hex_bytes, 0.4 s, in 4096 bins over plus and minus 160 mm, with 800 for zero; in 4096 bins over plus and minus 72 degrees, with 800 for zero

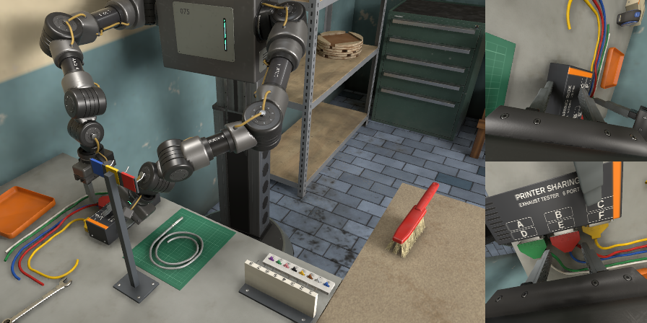R -428 766 996, 0 100 0, -51 0 -86, 57. L -368 785 897, -67 74 9, -65 -64 40, 50. Base. Camera 839, -1 56 83, 100 2 0

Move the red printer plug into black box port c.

7F682481D8008008007C48008008008008008009E4800800800
